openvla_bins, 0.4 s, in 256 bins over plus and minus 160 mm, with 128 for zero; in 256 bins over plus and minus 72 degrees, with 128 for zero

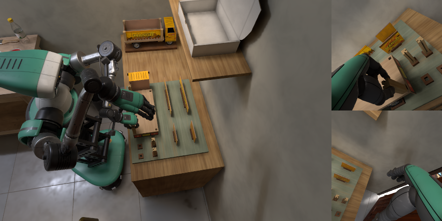R -112 1 746, -2 50 87, 100 2 2, 96, tips 15 -12 123, 21 106 124, 4 106 125, -13 107 122, -28 104 102. L -193 100 1187, 1 45 89, -99 14 -6, 7, tips 15 -31 124, 15 -61 125, 7 -45 62, -10 -43 56, -22 -42 51. Base. Camera 1275, 2 -50 -87

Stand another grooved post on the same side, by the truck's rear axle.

128 128 128 128 128 128 255 128 128 128 128 128 128 128 128 128 128 128 128 128 128 128 128 127 127 128 128 128 24 127 138 130 127 119 130 128 128 128 128 128 128 128 128 128 128 128 128
